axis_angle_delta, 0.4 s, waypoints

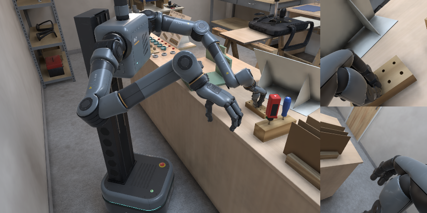R 558 -422 338, 12 -3 -99, 96 -26 13, 67, tips 17 5 124, 27 88 125, 6 88 124, -16 89 121. L 715 169 47, 0 0 -100, -76 -65 0, 0, tips 17 -39 123, 24 -50 124, 6 -54 125, -13 -40 59. Base. Camera 583 -1092 814, -28 80 -54, 95 29 -6

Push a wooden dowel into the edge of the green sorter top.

right position: 0.0 0.0 0.0
left position: 0.0 0.0 1.9; rotation: -1.00 0.04 -0.02 0.5; thumb: 0.0 -0.7 -0.2; index: 0.0 0.2 -0.1; middle: 0.0 0.4 -0.2; ring: 0.0 -0.1 -0.2
base: 0.0 0.0 0.0
